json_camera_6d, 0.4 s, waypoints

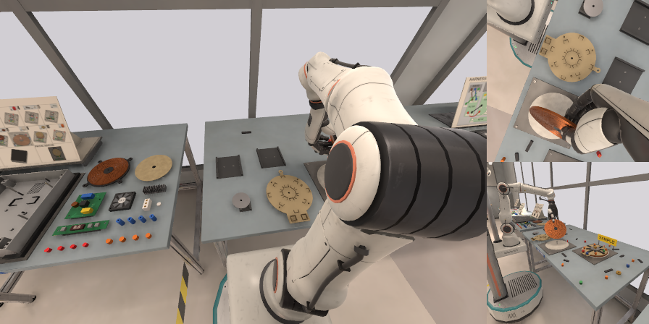R 367 -63 617, 87 39 31, -49 56 67, 3, tips 23 71 172, 30 94 177, 6 95 177, -17 93 172, -39 95 154. Base. Head -8 47. Camera 631, 0 -68 -73
{"arm": {"position": [0.367, -0.063, 0.617], "rotation": [-0.084, 0.729, -0.680, -0.489, 0.565, 0.665], "gripper": 0.003, "thumb": [0.023, 0.071, 0.172], "index": [0.030, 0.094, 0.177], "middle": [0.006, 0.095, 0.177], "ring": [-0.017, 0.093, 0.172], "little": [-0.039, 0.095, 0.154]}, "base": [0.000, 0.000, 0.000], "head": [-0.140, 0.819]}

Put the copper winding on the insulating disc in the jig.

{"arm": {"position": [0.462, -0.037, 0.627], "rotation": [-0.120, 0.726, -0.677, -0.480, 0.555, 0.680], "gripper": 0.000, "thumb": [0.024, 0.090, 0.162], "index": [0.029, 0.082, 0.173], "middle": [0.006, 0.090, 0.175], "ring": [-0.017, 0.091, 0.171], "little": [-0.039, 0.095, 0.154]}, "base": [0.000, 0.000, 0.000], "head": [-0.138, 0.820]}
